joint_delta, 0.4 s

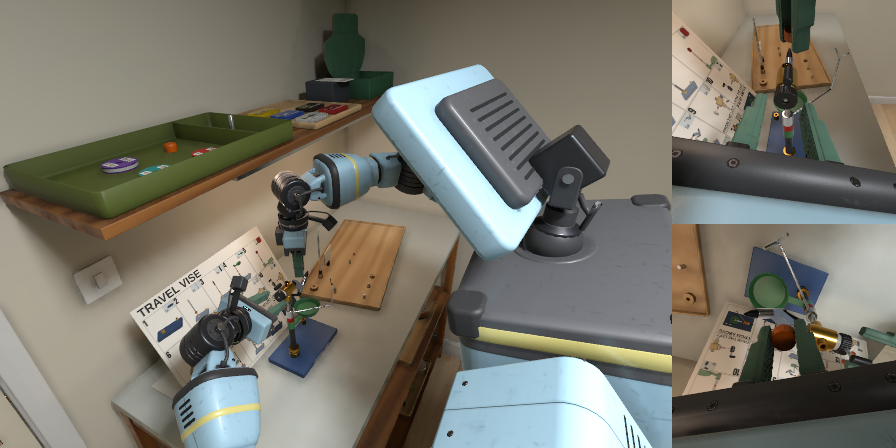R joints 119 14 -100 72 -73 90 -155, 536 -65 269, 0 -1 -100, -53 85 -1, 22. L joints 64 28 -40 89 -77 62 -66, 540 38 243, 10 -94 -33, -97 -1 -26, 36. Torso joints 494. Base. Camera 86 508 782, 45 -75 -48, -87 -49 -4

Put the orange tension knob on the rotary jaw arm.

R500500500500500500500478 L504479487490485486504500 B500500500
